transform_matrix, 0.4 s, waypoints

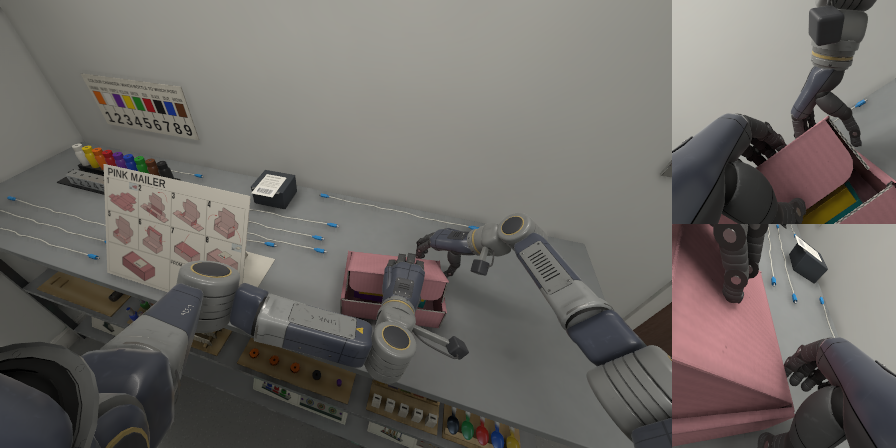R 661 -82 913, 5 11 -99, 42 90 12, 60, tips 15 9 124, 21 85 125, 4 84 125, -12 85 122, -28 87 109. L 542 -28 969, 58 -6 -81, -81 1 -59, 48, tips 14 -19 124, 21 -82 125, 4 -82 125, -12 -83 122, -28 -80 110. Base. Head 16 43. Camera 114 23 1526, 70 20 -68, 28 -96 0
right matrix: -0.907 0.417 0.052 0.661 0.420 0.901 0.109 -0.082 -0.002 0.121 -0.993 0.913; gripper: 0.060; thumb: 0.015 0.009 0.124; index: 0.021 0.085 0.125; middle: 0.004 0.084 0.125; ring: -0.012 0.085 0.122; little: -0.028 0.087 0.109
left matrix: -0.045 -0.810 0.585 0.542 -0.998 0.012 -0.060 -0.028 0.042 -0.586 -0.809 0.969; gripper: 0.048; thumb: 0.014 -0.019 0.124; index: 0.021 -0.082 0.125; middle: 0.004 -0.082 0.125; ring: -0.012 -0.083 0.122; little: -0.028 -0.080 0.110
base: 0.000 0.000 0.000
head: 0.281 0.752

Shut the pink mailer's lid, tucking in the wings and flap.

right matrix: -0.908 0.415 0.051 0.661 0.419 0.901 0.110 -0.082 0.000 0.122 -0.993 0.913; index: 0.021 0.084 0.126; middle: 0.004 0.085 0.125; ring: -0.012 0.084 0.122
left matrix: -0.042 -0.796 0.604 0.541 -0.998 0.008 -0.059 -0.028 0.042 -0.605 -0.795 0.963; gripper: 0.032; thumb: 0.016 -0.025 0.123; index: 0.021 -0.078 0.125; middle: 0.004 -0.080 0.125; ring: -0.012 -0.082 0.122; little: -0.028 -0.078 0.110
